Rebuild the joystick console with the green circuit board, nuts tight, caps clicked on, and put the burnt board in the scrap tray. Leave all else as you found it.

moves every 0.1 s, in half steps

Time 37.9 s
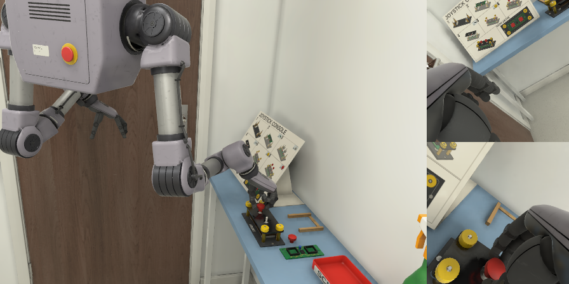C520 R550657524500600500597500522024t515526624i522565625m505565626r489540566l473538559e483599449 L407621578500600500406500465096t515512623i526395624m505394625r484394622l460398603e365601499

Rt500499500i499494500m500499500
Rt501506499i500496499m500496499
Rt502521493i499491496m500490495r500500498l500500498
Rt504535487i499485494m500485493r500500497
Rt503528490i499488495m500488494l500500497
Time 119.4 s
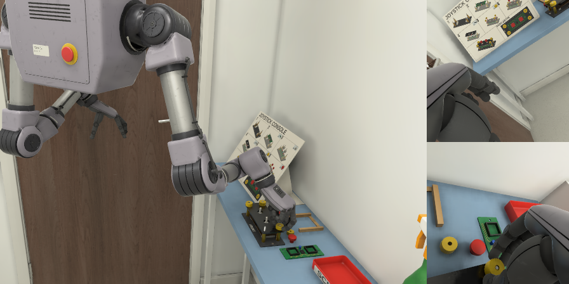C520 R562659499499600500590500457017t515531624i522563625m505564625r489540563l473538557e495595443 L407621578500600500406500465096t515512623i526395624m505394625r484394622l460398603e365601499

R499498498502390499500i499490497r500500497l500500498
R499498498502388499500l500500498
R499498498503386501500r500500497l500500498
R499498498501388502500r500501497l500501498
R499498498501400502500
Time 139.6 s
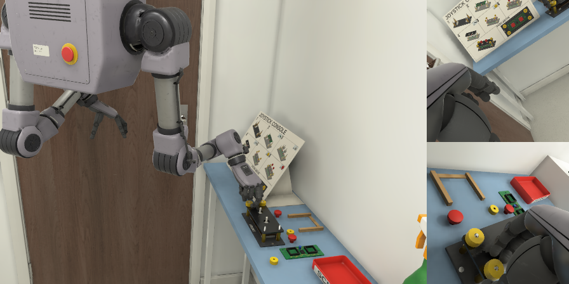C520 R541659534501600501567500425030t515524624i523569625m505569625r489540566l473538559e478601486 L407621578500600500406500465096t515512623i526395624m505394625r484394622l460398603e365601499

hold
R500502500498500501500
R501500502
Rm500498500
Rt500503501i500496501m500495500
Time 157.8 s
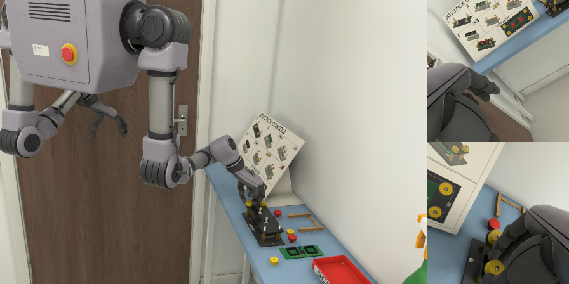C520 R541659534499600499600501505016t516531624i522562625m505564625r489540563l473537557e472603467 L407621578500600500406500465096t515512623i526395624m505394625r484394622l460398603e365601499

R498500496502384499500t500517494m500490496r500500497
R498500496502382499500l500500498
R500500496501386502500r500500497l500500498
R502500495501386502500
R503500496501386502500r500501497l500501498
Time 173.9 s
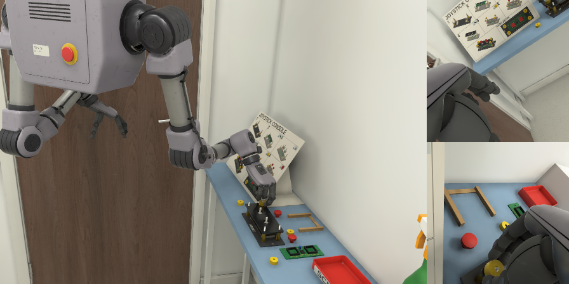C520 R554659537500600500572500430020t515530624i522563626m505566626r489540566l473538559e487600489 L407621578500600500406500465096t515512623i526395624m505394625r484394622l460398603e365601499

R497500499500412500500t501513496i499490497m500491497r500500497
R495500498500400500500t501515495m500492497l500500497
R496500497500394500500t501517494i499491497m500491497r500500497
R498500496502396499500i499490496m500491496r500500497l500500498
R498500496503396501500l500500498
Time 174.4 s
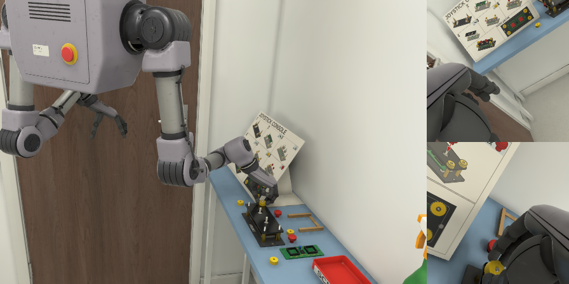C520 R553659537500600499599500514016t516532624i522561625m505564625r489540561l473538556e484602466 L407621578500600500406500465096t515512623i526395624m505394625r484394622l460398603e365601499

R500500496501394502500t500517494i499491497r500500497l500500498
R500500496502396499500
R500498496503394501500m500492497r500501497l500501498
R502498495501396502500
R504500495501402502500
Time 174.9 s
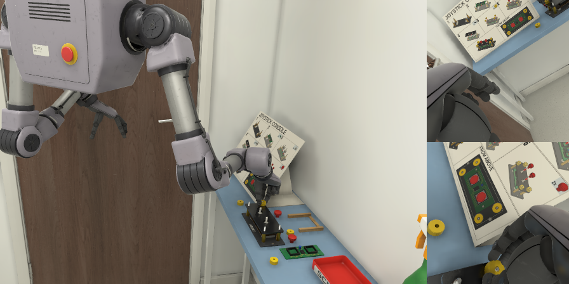C520 R552659537500600499543501590016t516532624i522561625m505564625r488541557l473538553e500595448 L407621578500600500406500465096t515512623i526395624m505394625r484394622l460398603e365601499

R504500495501402502500t499517494m500491497r500501499l500501498
R505498497501400502500
R506498499501400502500
R506498499501404502500t499516495r500501499l500501499
R507498501501408502500
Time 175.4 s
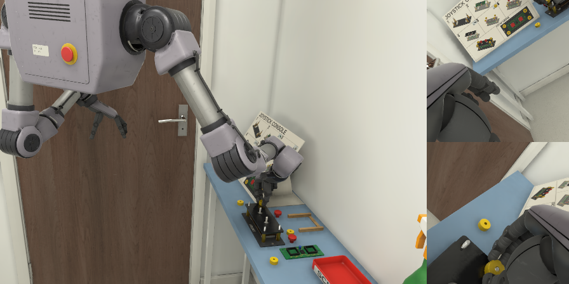C520 R553659536501600500454501589016t516532624i522561625m505564625r488542556l472540551e519587455 L407621577500600500406500465096t515512623i526395624m505394625r484394622l460398603e365601499

R507498501499414503500
R505498502498418501500
R506498503498422501500
R505498504498440501500
R503498505500468500500
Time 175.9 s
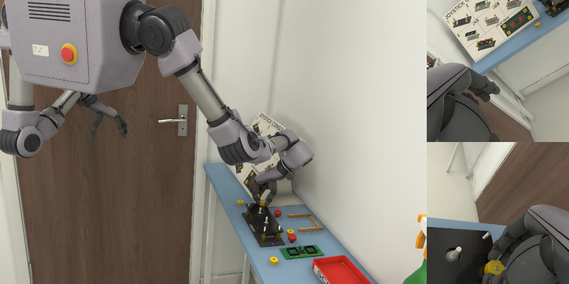C520 R553659536500600500407500536016t516532624i522561625m505564625r488543555l472540550e522587478 L407621577500600500406500465096t515512623i526395624m505394625r484394622l460398603e366601499

R502498504500490500500
R501500502500502500500
R501500502
hold
hold
hold
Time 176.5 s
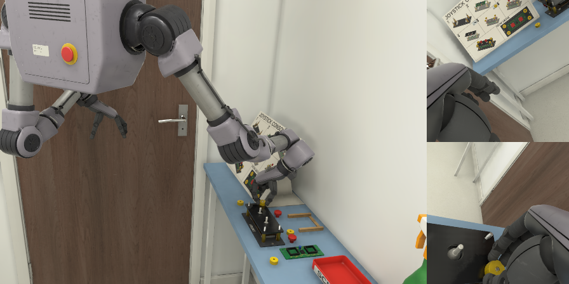C520 R553659535500600501406500534016t516531624i522561625m505564625r488543555l472540550e522587478 L407621577500600500406500465096t515512623i526395624m505394625r484394622l460398603e365601499

hold
R503498505498502501500t499512496i500494498m500494497
Rt500503499i500498499m500498499
R504498507500504500500t500499500i500501500m500501500
R503498505500510500500
R503500505499546498500t500499500m500501500
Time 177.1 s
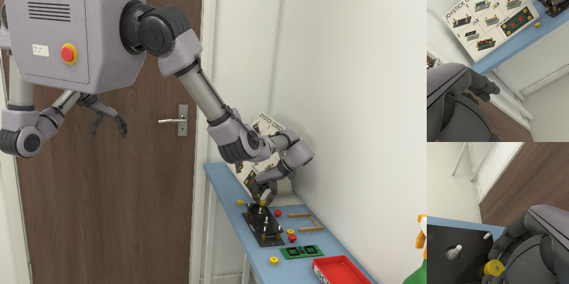C520 R553659536500600500407500537019t516530624i522563625m505565625r488543555l472540550e522587478 L407621577500600500406500465096t515512623i526395624m505394625r484394622l460398603e365601499

R502500504499586498500i500501500m500501500
R500500500500604500500t499497500i500502500m500503500
R498498501503608501500t499495500i501505499m500504500r500499503l500499503
R499498503502608499500i501506499r500498506l500499504
R496500502502610499500t500498500i500504499r500497507l500499505
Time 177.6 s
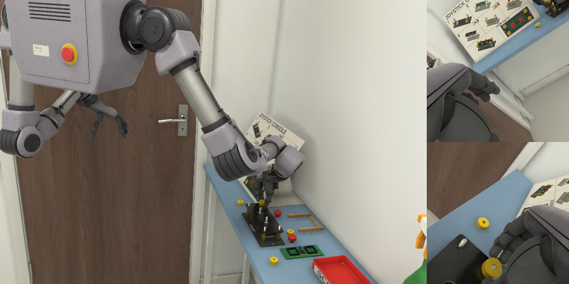C520 R554659536500600498472502596029t515525624i522569625m505569625r488541558l472539553e517588452 L407621578501600500406500465096t515512623i526395624m505394625r484394622l460398603e365601499

R495500503504606498500i500501500r500499506l500499505
R497500504504606498500r500500504l500499504
R499500503502606499500r500500503l500499503
R497500504501608497500l500499502
R497500504501608497500
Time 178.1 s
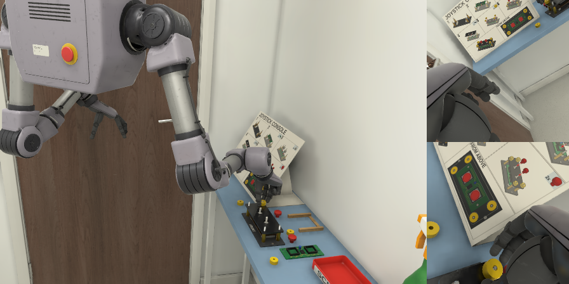C520 R553659537499600500565501576030t515525624i523570625m505570625r489540565l473538559e495597450 L407621577500600500406500465096t515512623i526395624m505394625r484394622l460398603e365601499

R500500504499608498500
R502500504499610498500
R502500504498610496500
R502500504496608497500
R502500504497610499500
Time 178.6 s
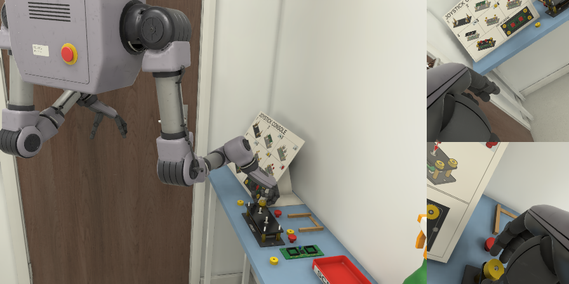C520 R553659537499600501599501485030t515525624i523570625m505570625r489540566l473537559e483602473 L407621577500600500406500465096t515512623i526395624m505394625r484394622l460398603e366601499

R502498504497610499500
R502498499497604499500
R502498499497566499500
R500498500497526499500
hold
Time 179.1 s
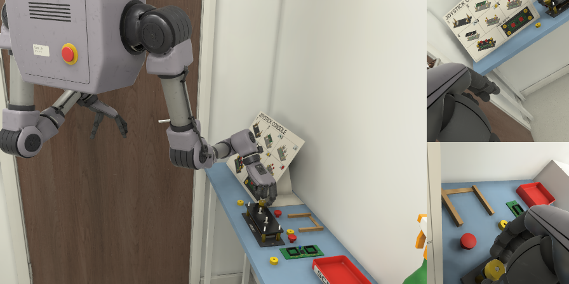C520 R554659537501600501565500424030t515525624i523570625m505570625r489540566l473537559e488599491 L407621578500600500406500465096t515512623i526395624m505394625r484394622l460398603e365601499

hold
Rm500499500
R500500500500498500500t500503500i500496500m500495500
R500500500
R500500500498498501500m500495500
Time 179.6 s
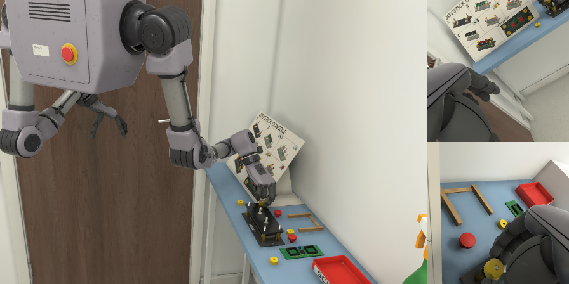C520 R554659537500600500566500425025t516527624i522567625m505566625r489540566l473537559e488599491 L407621578500600500406500465096t515512623i526395624m505394625r484394622l460398603e365601499

Rt499503500i500496500m500499500
R500500500500496500500m500501500
R500500500500492500500t500503501i500496501m500501500
R500500500501462502500t500503500i500501500
R498502501501424502500t500502499i500499499m500497499
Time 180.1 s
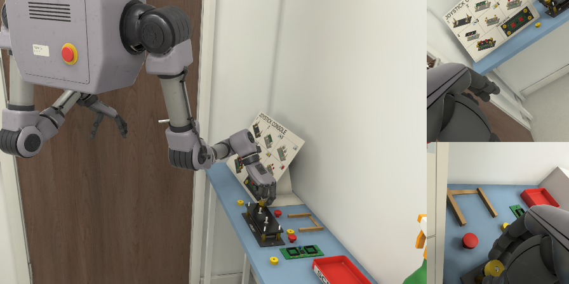C520 R554659538500600500575500434020t515530625i522564626m505567626r489540566l473537559e487600488 L407621578500600500406500465096t515512623i526395624m505394625r484394622l460398603e365601499

R496502497500402500500t501507498i500496498m500494498r500501498l500500498
R498500496502396499500t501512496i499493498m500492497r500500497
R499500498502394499500t501516495i499491498m500491497r500500497l500500497
R499500498502396499500t500517494r500500497
R500498496503396501500t500518494i499492498m500491497r500500497l500500498
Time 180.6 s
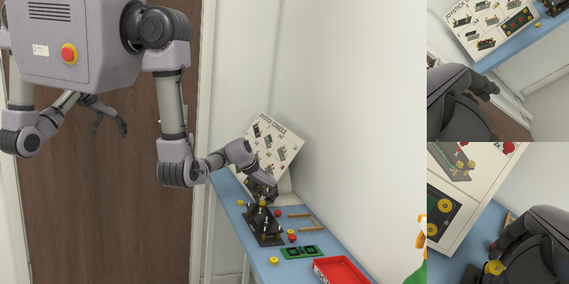C520 R553659537500600499597500524016t516531624i522562625m505564625r489540562l473537556e484601464 L407621578500600500406500465096t515512623i526395624m505394625r484394622l460398603e365601499

R500498496503394501500r500500497l500500498
R503500496500396500500r500501497l500500498
R503498496500396500500
R503498496501400502500t500517494r500501497l500501498
R505498497501400502500
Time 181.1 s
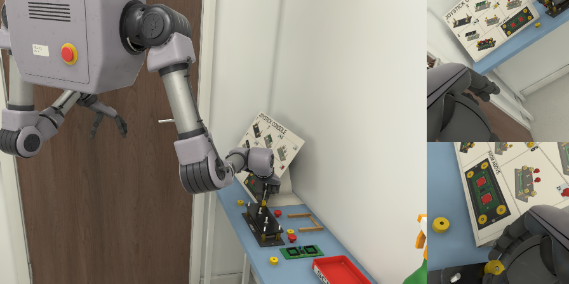C520 R552659537501600499535501594016t516532624i522562625m505564625r488541558l473538554e502594447 L407621578500600500406500465096t515512623i526395624m505394625r484394622l460398603e365601499

R505498497501398502500
R506498499502400504500t499517494r500501499l500501498
R506498499502402504500
R507498501501408502500
R505498502499410503500
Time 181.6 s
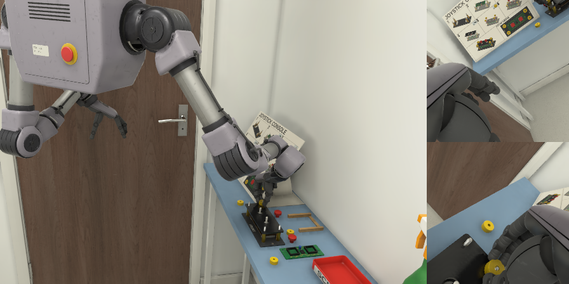C520 R553659536501600500446500584016t516532623i522562625m505564625r488542556l472539551e520587457 L407621577500600500406500465096t515512623i526395624m505394625r484394622l460398603e365601499

R505498502499416503500
R506498503498420501500
R505498504500426500500
R503496505498452501500
R503496505498482501500
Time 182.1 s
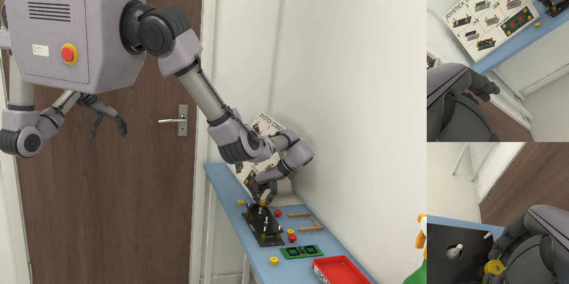C520 R553659536500600500406500533016t516532623i522562625m505564625r488542556l472539551e522587479 L407621577500600500406500465096t515512623i526395624m505394625r484394622l460398603e366601499

R502498504
hold
Rt499513496i500493498m500492497l500501500
R503498505500502500500t499505499i500497499m500497499
Rt500499500i500501500m500501500l500499500
R502498504500504500500l500499500
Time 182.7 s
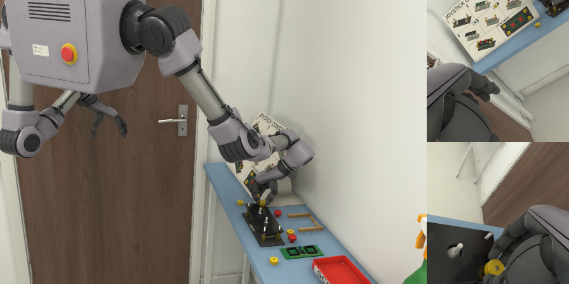C520 R554659536500600500405500532018t516531624i522563625m505565625r488542556l472540551e522586480 L407621577500600500406500465096t515512623i526395624m505394625r484394622l460398603e365601499

R502498504500508500500i500501500m500501500
R502498504499542498500t500499500m500501500
R500500504499582498500t500498500i500502500m500502500
R497500499500604500500t499496500i500503500m500503500
R497500499503608501500t500497500m500503500
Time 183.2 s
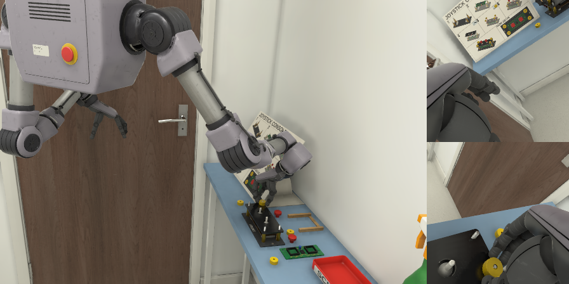C520 R554659536501600499434501575024t516528624i522567625m505568626r488542556l473539551e521587463 L407621577500600500406500465096t515512623i526395624m505394625r484394622l460398603e365601499

R498500501503608501500t500499500
R496500502503610501500t500499500i500502500r500499504l500499504
R496500502502606499500i500501500r500499505l500499505
R497500504502606499500t499498501r500499505l500500506
R497500504501608497500r500499506l500500505
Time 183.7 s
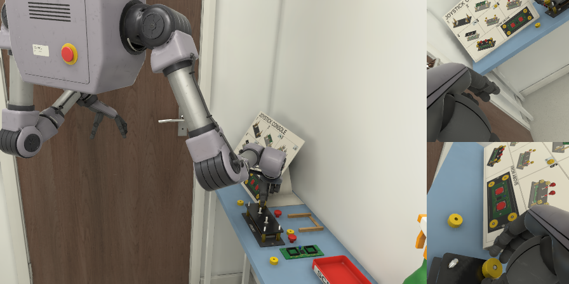C520 R553659536499600499527501596029t515525624i522569626m505570626r488541561l473538556e505592447 L407621577500600500406500465096t515512623i526395624m505394625r484394622l460398603e365601499

R497500504501610497500r500499505
R497500504501606497500
R500500504499610498500
R502500504499610498500r500500501
R502500504498610496500
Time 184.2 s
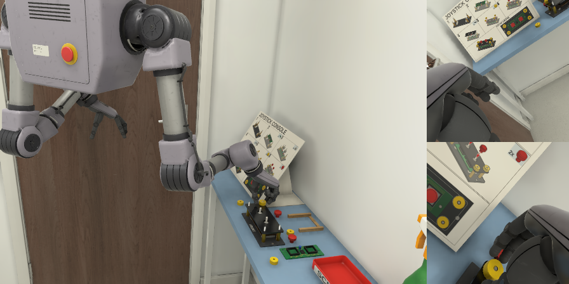C520 R553659537499600501596501528030t515524625i522569626m505570626r489540566l473538559e485601462 L407621578500600500406500465096t515512623i526395624m505394625r484394622l460398603e366601499

R501500502496608497500
R502500504497610499500
R502500504497610499500
R503498501497608499500
R500498500497574499500
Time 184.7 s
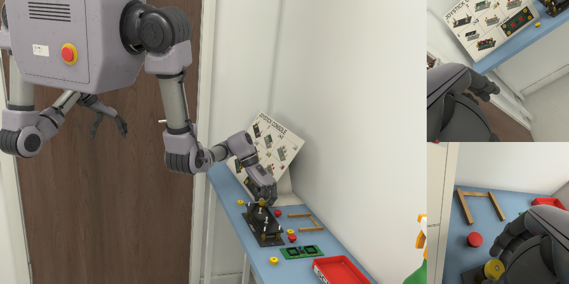C520 R554659537500600501574501433030t515524625i522569626m505570626r489540566l473538559e487600488 L407621578500600500406500465096t515512623i526395624m505394625r484394622l460398603e366601499

R500498500497528499500
hold
hold
Rt500502500i500498500m500498500
Rt500506500i500495500m500495500
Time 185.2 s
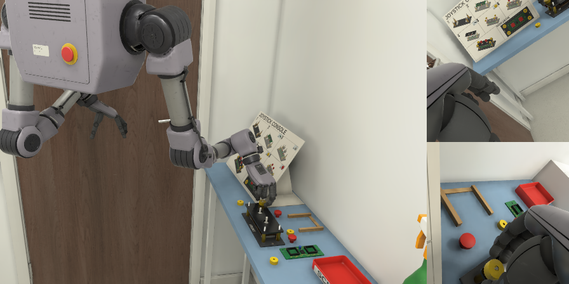C520 R554659537500600500566500424029t515525625i522569626m505569626r489540566l473538559e488599491 L407621578500600500406500465096t515512623i526395624m505394625r484394622l460398603e365601499

R500500500498498501500t500506500i499494500m500494500
R500500500t500506500i499494500m500494500
R500500500500498500500t500506500i499494500m500499500
R500500500500496500500t501506498i500497499m500497498
R498500501500494500500t501514496i500494498m500493497r500500497l500500498
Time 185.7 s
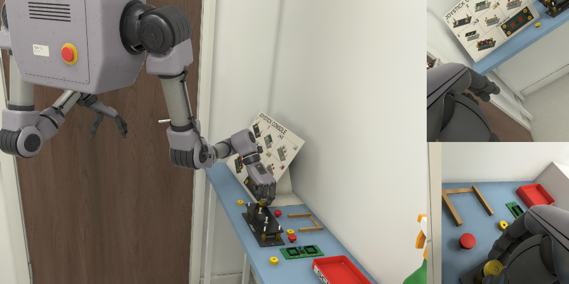C520 R554659537500600500567500426019t515530625i522563626m505565626r489540566l473538559e488599491 L407621578500600500406500465096t515512623i526395624m505394625r484394622l460398603e365601499

R498502501500464500500t502516494i499492497m500491496
R500500500500426500500t501514495i499493497m500492497r500500497l500500497
R499500498500406500500i499493498r500500497
R499500498500398500500t501516495i499492498m500491497l500500498
R498500496503396501500t501518494i499492497m500491496r500500497l500500498
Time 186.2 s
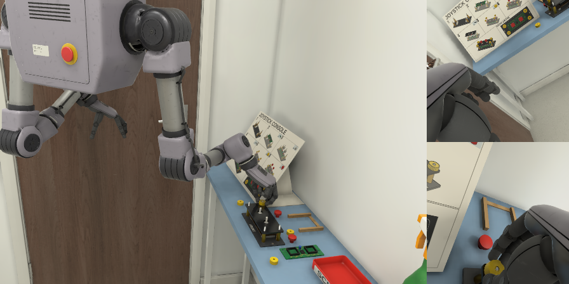C520 R553659537500600499599500483017t515531624i522562625m505564625r489540561l473538556e483602474 L407621578500600500406500465096t515512623i526395624m505394625r484394622l460398603e365601499

R498500496503396501500t501519493i499492497m500491496r500500497l500500498
R500500496502392499500l500501498
R501498497500396500500r500501497l500501498
R503498496501396502500
R503498496501396502500l500501498
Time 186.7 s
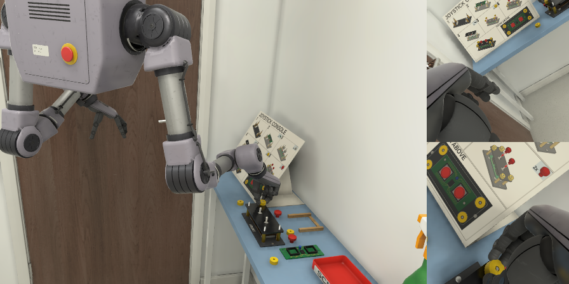C520 R553659537500600499569501573016t516531624i522562625m505564625r488541557l473539553e492598452 L407621578500600500406500465096t515512623i526395624m505394625r484394622l460398603e365601499

R503498496503398501500m500491497r500501499
R505498497501402502500
R505498497501400502500
R506498499501400502500
R506498499502402504500
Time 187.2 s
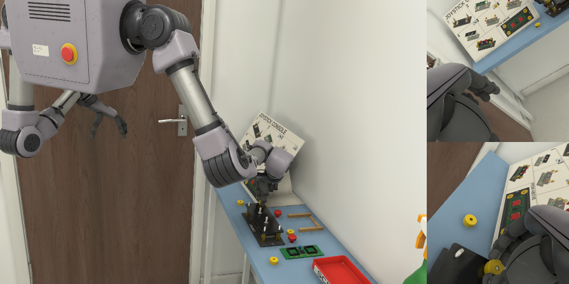C520 R553659536502600500481501598016t516532624i522562625m505564625r488542556l472540551e514588449 L407621577500600500406500465096t515512623i526395624m505394625r484394622l460398603e365601499

R507498501499404503500t499518494i499491497r500501500
R505498502499410503500
R505498502499416503500
R505498502499420503500
R505496504498424501500
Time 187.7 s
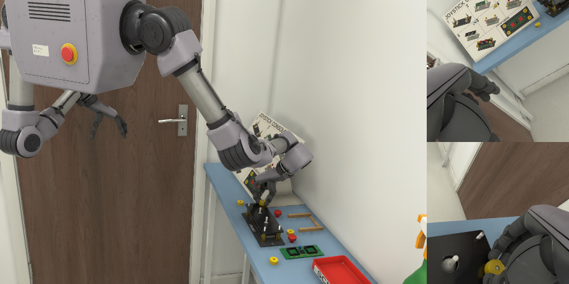C520 R553659536500600501415500552016t515532624i522562625m505564625r488543556l472540551e522587471 L407621577500600500406500465096t515512623i526395624m505394625r484394622l460398603e366601499

R503496505498450501500
R502498504498480501500
R502498504
R502496504500500500500
hold
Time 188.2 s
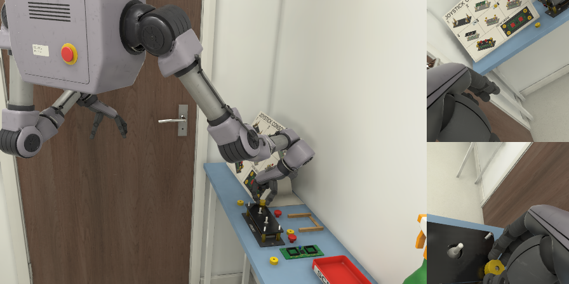C520 R553659536500600501405500532016t515532624i522562625m505564625r488543556l472540551e522587479 L407621577500600500406500465096t515512623i526395624m505394625r484394622l460398603e365601499

hold
R503498505500502500500t500516495i500493498m500491497
Rt500507498i500497499m500496498
R502498504500502500500t500499500i500501500m500501500
R502498504500510500500
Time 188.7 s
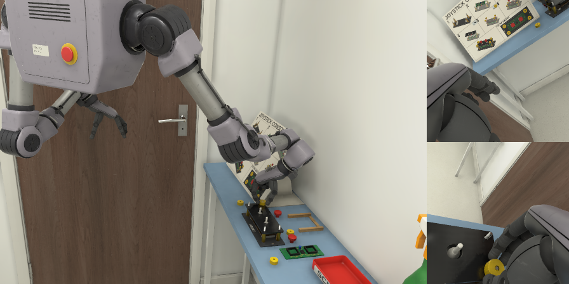C520 R554659536500600501406500533019t515530624i522564625m505565625r488543556l472540551e522587479 L407621577500600500406500465096t515512623i526395624m505394625r484394622l460398603e365601499

R502498504500548500500t500499500m500501500
R501498502500586500500i500501500
R498500501500604500500t499498500i500501500m500502500
R498500501500610500500t500496500i500503500m500504500
R498498501502608499500t500497500
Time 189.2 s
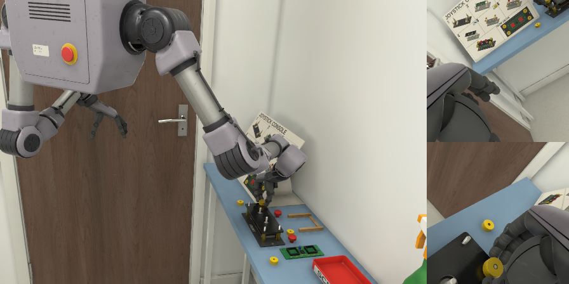C520 R554659536501600499461502592026t515527624i522567625m505568625r488543556l472540551e519587456 L407621578500600500406500465096t515512623i526395624m505394625r484394622l460398603e365601499

R496498502503608501500t500498500i500502499m500502500
R495500503503608501500t500499500r500499502l500499502
R497500504502606499500t500499500i500501500r500498506l500499504
R498500505501608497500t500498500r500497507l500499504
R499500503501610497500r500498506l500499505
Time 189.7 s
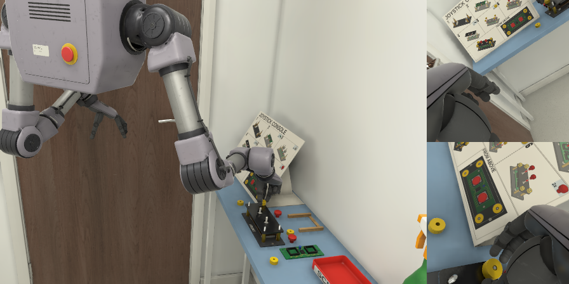C520 R553659536499600499556501583029t515525624i522569625m505570625r489540562l473539555e500595448 L407621577500600500406500465096t515512623i526395624m505394625r484394622l460398603e365601499

R499500503501610497500r500499504l500499504
R500500504501608497500l500499503
R500500504499608498500r500500502l500500502
R502500504499610498500l500500501
R502500504497610499500
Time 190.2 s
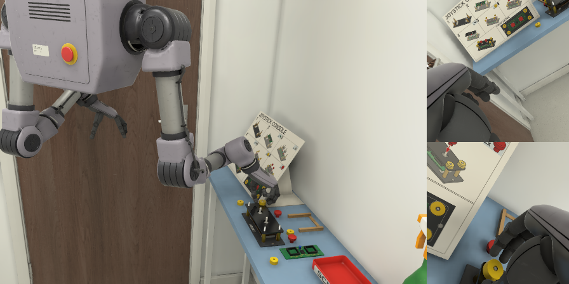C520 R553659537499600501600501496030t515524624i522569625m505570625r489540566l473538559e484602467 L407621577500600500406500465096t515512623i526395624m505394625r484394622l460398603e366601499

R502500504497612499500
R502500504497610499500
R503498501497602499500
R502496499497568499500
R500498500497526499500
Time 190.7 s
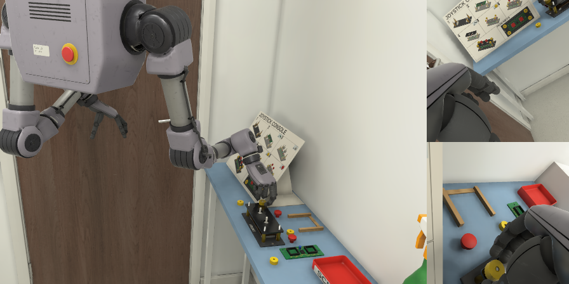C520 R554659537500600501566501425030t515524624i522569625m505570625r489540566l473538559e488599490 L407621578500600500406500465096t515512623i526395624m505394625r484394622l460398603e365601499

hold
hold
Rm500499500
Rt500504500i500496500m500495500
R500500500498498501500
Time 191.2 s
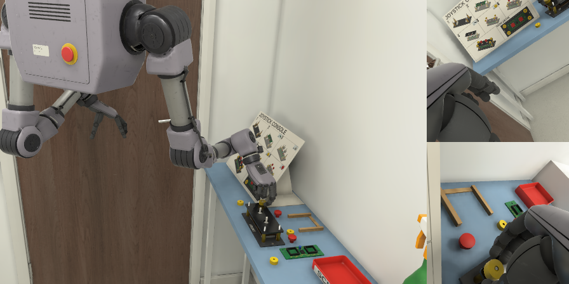C520 R554659537500600500566500425026t515526624i522567625m505567625r489540566l473538559e488599491 L407621578500600500406500465096t515512623i526395624m505394625r484394622l460398603e365601499

Ri500496500m500495500
R500500500500498500500t500503500i500496500m500495500
Rt500503500i500496500m500500499
R500500500500492500500i500496500m500500499
R498502501500460500500i500499500m500496499
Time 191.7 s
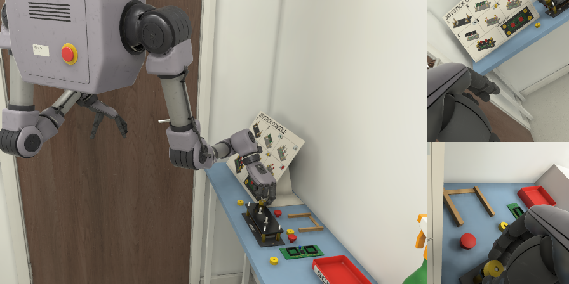C520 R554659537500600499571500430020t515529624i522563626m505565625r489540566l473538559e488599491 L407621578500600500406500465096t515512623i526395624m505394625r484394622l460398603e365601499

R497502499500424500500t501509498i500496499m500492498r500501498l500500498
R496500497500402500500t501514496i500494498m500490497r500500497
R497500499503398501500t501515495i499493497r500500497l500500497
R497500499503396501500t500517494i499492497m500490496r500500497
R499500498502394499500r500500497l500500498
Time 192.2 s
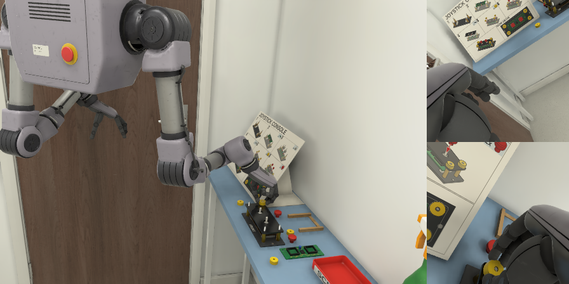C520 R553659537500600499599500514017t516531624i522562625m505563625r489540562l473538556e483602468 L407621577500600500406500465096t515512623i526395624m505394625r484394622l460398603e365601499

R499500498502396499500r500500497l500500498
R500500496501394502500r500500497l500500498
R500500496501396502500
R501500497503396501500r500501497l500501498
R503500496501398502500
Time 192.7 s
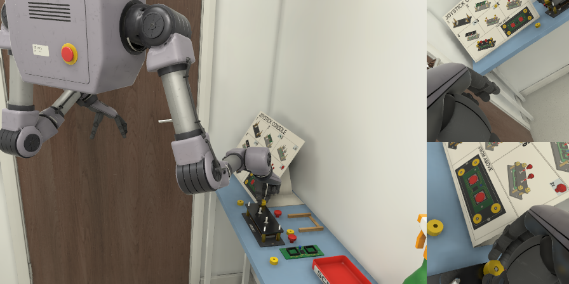C520 R553659537501600499543500590017t516531624i522562625m505563625r488541558l473538553e497596449 L407621578500600500406500465096t515512623i526395624m505394625r484394622l460398603e365601499

R503500496501400502500
R503500496501400502500r500501499l500501498
R505500497499400503500
R505498497499400503500
R505498497500408504500
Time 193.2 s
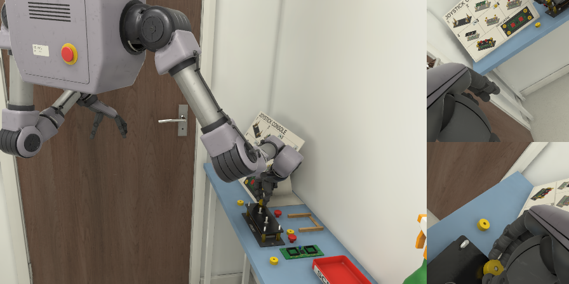C520 R553659536502600500454501589017t516531623i522562625m505563625r488542556l472539551e518587453 L407621578500600500406500465096t515512623i526395624m505394625r484394622l460398603e365601499

R504498500500414504500
R504498500499416503500
R504498500498418501500
R504498500498426501500t498516495r500501499l500501500
R503498501498454501500
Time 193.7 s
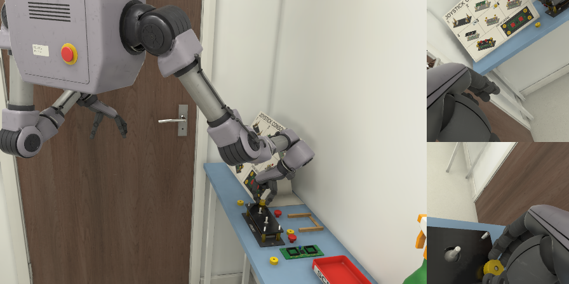C520 R553659536500600501407500536017t516531623i522562625m505563625r488543556l472540551e522587476 L407621578500600500406500465096t515512623i526395624m505394625r484394622l460398603e366601499

R503498501498482501500
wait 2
Rt500513496i500493498m500492497
Rt500505499i500498499m500497499
R504498503500502500500t500499500i500501500m500501500
R504498503500512500500
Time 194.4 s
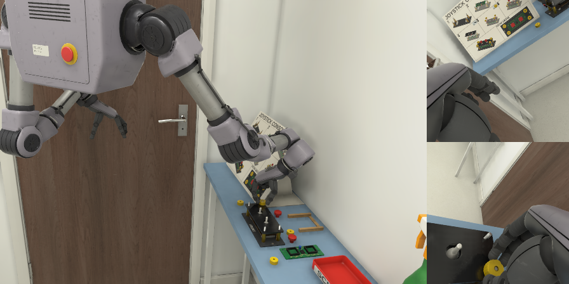C520 R554659536500600501406500533019t515530624i522563625m505564625r488543555l472540551e522586479 L407621577500600500406500465096t515512623i526395624m505394625r484394622l460398603e365601499

R501500502499550498500
R500500500499592498500t500499500i500501500m500501500
R499500498500612500500t500497500i500501500m500503500
R498500501503616501500t500496500i500503500m500504500
R498500501503612501500t500497500
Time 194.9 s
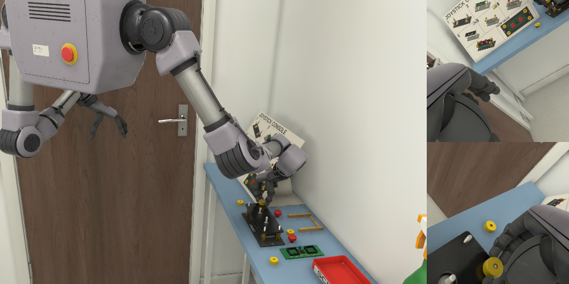C520 R554659536501600499457501590025t515527624i522567625m505568625r488543555l472540551e519587455 L407621578500600500406500465096t515512623i526395624m505394625r484394622l460398603e365601499

R496500502503606501500t500499500m500501500
R497500504502604499500m500501500r500499502l500499501
R497500504502608499500t500499500r500499505l500499504
R497500504501610497500i500501500r500499505l501498505
R497500504501614497500t500499501r500499505l501498506
